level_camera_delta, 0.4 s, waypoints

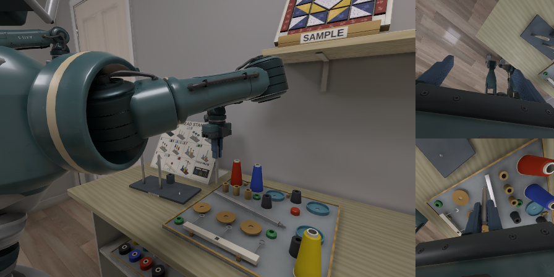R 34 229 738, 0 100 0, 77 0 64, 12. L -581 -13 850, 0 100 0, 98 0 -20, 110. Base. Camera 1217, 0 22 98, 100 1 0

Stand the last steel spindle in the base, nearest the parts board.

R403525507500472501488 L500500500 B500500500
